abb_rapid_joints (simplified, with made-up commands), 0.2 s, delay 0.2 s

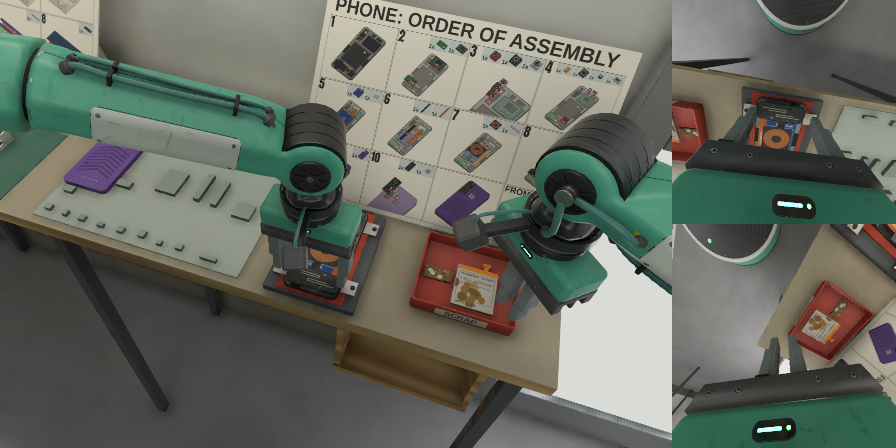R joints 127 82 -112 129 -77 98 -66, 401 -394 110, 0 0 -100, 92 39 0, 13. L joints 108 -4 -105 89 108 -75 71, 483 -161 43, 1 0 -100, 30 95 0, 78. Torso joints 527. Camera 97 -178 594, 64 -2 -77, 2 -100 5
T_ROB_R: MoveAbsJ [127.3,82.1,-112.2,129.0,-77.1,98.4,-66.3], v10, fine, tool0;
T_ROB_R: g_MoveTo 13.4;
T_ROB_L: MoveAbsJ [108.1,-4.3,-104.6,88.9,108.5,-74.8,70.8], v10, fine, tool0;
T_ROB_L: g_MoveTo 78.3;
Set_torso [527.3];

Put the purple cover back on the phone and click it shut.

T_ROB_R: MoveAbsJ [127.2,82.1,-112.2,129.0,-77.2,98.3,-66.3], v10, fine, tool0;
T_ROB_L: MoveAbsJ [108.6,3.5,-105.3,90.4,108.5,-76.2,64.6], v300, fine, tool0;
T_ROB_L: g_MoveTo 90.3;
Set_torso [528.1];
